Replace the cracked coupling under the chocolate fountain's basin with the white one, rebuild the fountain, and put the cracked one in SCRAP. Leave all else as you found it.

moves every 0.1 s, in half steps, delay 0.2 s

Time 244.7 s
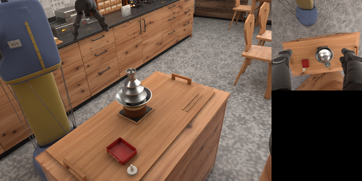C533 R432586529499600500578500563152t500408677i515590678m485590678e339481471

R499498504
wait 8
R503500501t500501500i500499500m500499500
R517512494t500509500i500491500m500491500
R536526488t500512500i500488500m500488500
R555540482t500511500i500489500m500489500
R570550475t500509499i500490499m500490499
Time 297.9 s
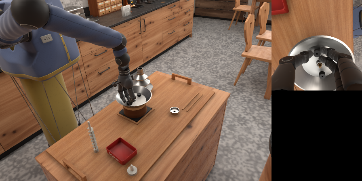C533 R473682500500600500451500587020t500476677i515520678m485517678e406534439

R499498504500598500500t500501500e496534482
R499500503500598500500m500504501
R499498503500598500500e494532481
R499498503500598500500m500502500
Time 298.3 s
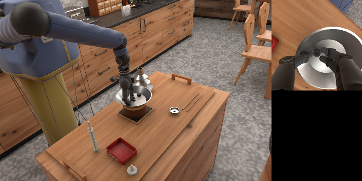C533 R473681500500600500524501597022t500476677i515522678m485520678e405541435

R501498502499598498500m500501500e495528485
R499500504499598498500
R499502503500598500500t500505500i500496500m500496500e498534488
R501504502502598499500
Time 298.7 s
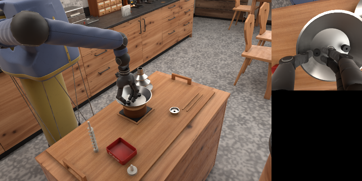C533 R473681500500600499584500554023t500476677i515522678m485522678e404547432

R499504503502582499500t500501500i500496500m500495500e496530489
R499502504500544500500i500495500m500495500
Rt500499499m500495500
Ri500501500m500495500
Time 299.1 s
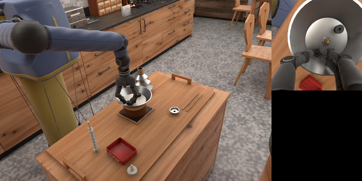C533 R473682499500600500600500493018t500478677i515518678m485518678e404554429

R499498503500484500500m500495500
R499498503500448500500t500504499i500498499m500499499
R499498503500418500500t500507498i500495499m500498499e503482508
R499498504500406500500
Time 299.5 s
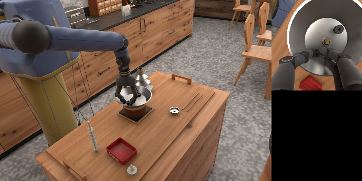C533 R473683500499600500600501501017t500476677i515518678m485514678e404554429

R499496504498402501500t500507498i500495499m500497499e503474509
R499498504498402501500t500507498i500495498m500496498
R499496504500402500500t500508497i500494498m500495498e504474513
R499496504500402500500
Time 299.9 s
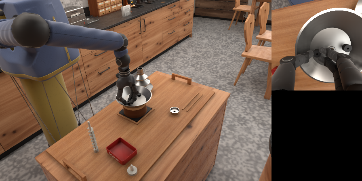C533 R473683500500600499575501567014t500479676i515516678m485514678e405549431

R499496503500402500500e505474515
R499496503500402500500i500494498
R499498503498402501500e506472517
R499496503498402501500
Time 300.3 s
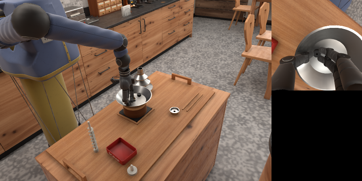C533 R473683500500600500509500600013t500479676i515516678m485513677e406542435

R499496503498402501500e506472517
R499496503500402500500
R499496503500402500500e504468520
R498496501498424501500t500504499i500497499m500498499
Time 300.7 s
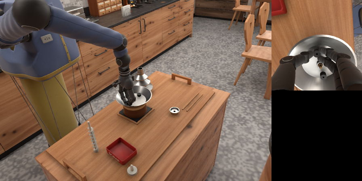C533 R473683500500600500439500579013t500479676i515516678m485513677e407535439

R498494501498464501500t500499500i500499500m500499500
R498494501500514500500t500498500i500502500m500501500
R498492501500562500500t500497500i500503500m500503500
R498490501500590500500i500503500m500503500e492530477
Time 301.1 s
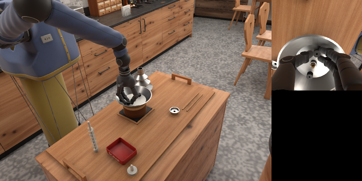C533 R473683500499600500412500547015t500478676i515516678m485514678e408530443

R499492503499598498500e493530479
R501494504499598498500t500501500e495532478
R499496504500598500500t500502500m500500499
R499498503500598500500i500503500m500504500e496534482
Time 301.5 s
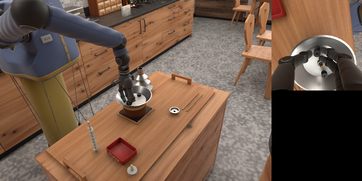C533 R473681500500600499459501591021t500475676i515519678m485517678e406535438

R499500503502598499500t500501500m500505500
R501496502502598499500t500499500e494532483
R499498503500598500500
R499498504500598500500e498530488
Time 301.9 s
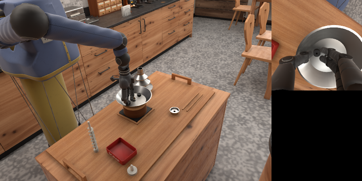C533 R473681500500600500533500594022t500477676i515521678m485521678e405542434

R499500503500598500500
R499500503500598500500t500503500i500496500m500497500e499530490
R499502503500598500500t500505500i500495500m500496500
R501502502499596498500i500495500m500496500
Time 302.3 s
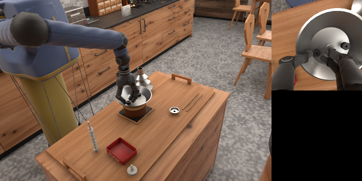C533 R473682500499600500589500546024t500476676i515522678m485522678e404548431

R499504503499564498500t500499500i500495500m500496500
R499502504500524500500i500495500m500496500
R501502504i500499500m500496500e503500503
R501500504500496500500i500501500m500496501
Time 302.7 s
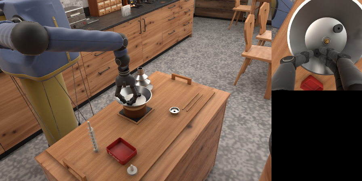C533 R473682499500600500600500492017t500478677i515517678m485518678e403554429

R499498504500466500500m500495500
R497498503500430500500m500499500
R499498503498410501500t500504499i500496499m500499499e503474508
R499498504498404501500t500507498i500493498m500497498
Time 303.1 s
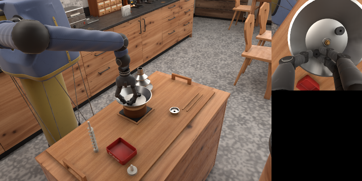C533 R473683500500600500600500509017t500476677i515517679m485514679e404553429

R499496504498402501500t500509497i500491497m500494497e503474509
R499496503500402500500
R499496503500402500500e502470512
R499496503498402501500
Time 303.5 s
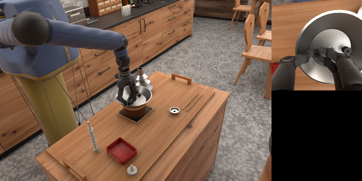C533 R473683500500600499568501573014t500478676i515516678m485513678e405548432

R499496503498402501500
R499496503500402500500e502474512
R499496503500402500500
R499496503498402501500
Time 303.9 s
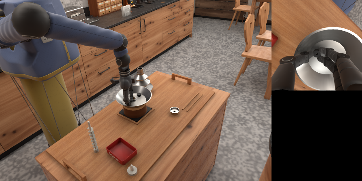C533 R473683500500600500500500600013t500478676i515516678m485513677e406541435

R499496503498402501500e507470521
R498496501498402501500
R498496501498408501500
R498496501500444500500e504484511
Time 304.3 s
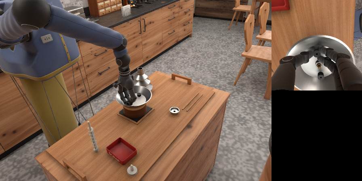C533 R473683500500600500431500573013t500478676i515516678m485513677e407534439

R498496501500482500500
hold
R500496500500500500500
hold
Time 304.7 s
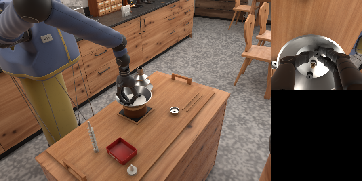C533 R473683500500600500411500545013t500478676i515516678m485513677e408530442

R498496501
Rt500506498i500494498m500496499
R498494501t500502499i500498499m500499499
R498494501500508500500t500499500i500501500m500501500
R499492503500544500500t500498500i500502500m500502500
